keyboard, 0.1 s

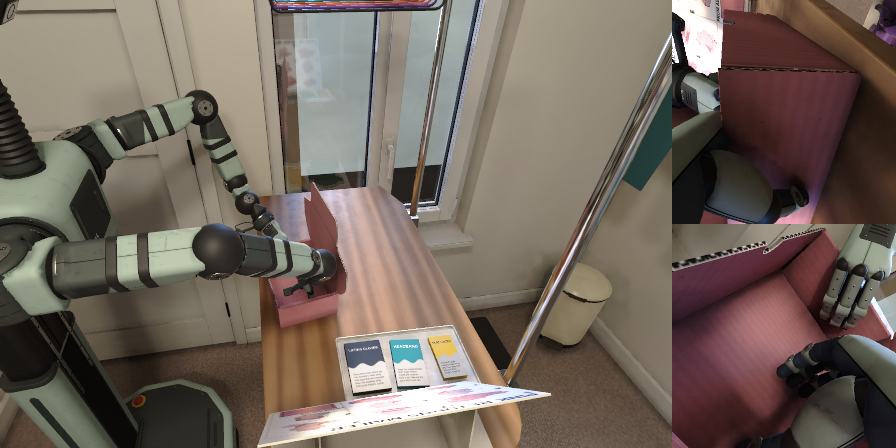R -68 784 721, 4 100 -3, -38 5 92, 58, tips 12 5 104, 17 74 105, 4 75 105, -10 75 102. L -123 776 862, 57 82 11, -36 13 93, 6, tips 8 -30 104, 17 -47 104, 3 -49 104, -11 -49 102. Base. Camera 1661, 1 60 80, 100 -1 0

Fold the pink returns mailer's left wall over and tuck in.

R> x1 L> x5 thumb -1 -1 -1 middle 0 1 -1 B 19 -3 1.3
